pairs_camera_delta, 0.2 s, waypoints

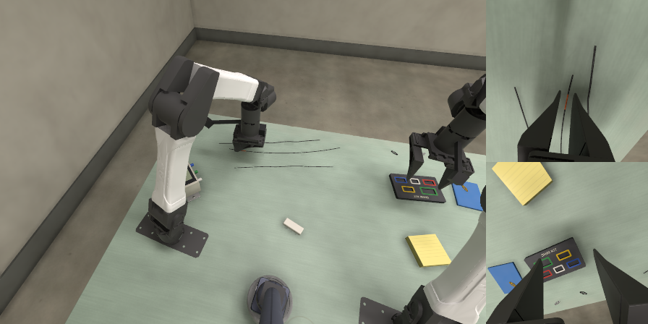R 479 51 617, -4 64 76, -94 -28 18, 75. L -21 -52 819, 0 61 79, 20 -78 60, 19. Camera 638, 0 -61 -79

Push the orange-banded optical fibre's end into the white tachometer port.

L: position x=+1 y=+1 z=+3 rotation rx=+0.3 ry=+0.2 rz=-0.1
